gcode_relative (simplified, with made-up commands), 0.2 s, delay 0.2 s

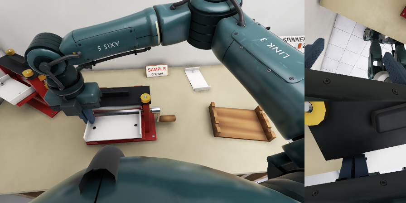R 378 98 143, -2 -1 -100, -19 -98 2, 3. L 299 387 377, 0 0 -100, 0 -100 0, 110. Base. Head -15 50. Camera 104 -20 501, 62 -16 -76, -25 -97 0

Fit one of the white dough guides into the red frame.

T1 G91 G1 X0.3 Y-0.3 Z-6.3 A0.0 B0.0 C0.0 S0.5
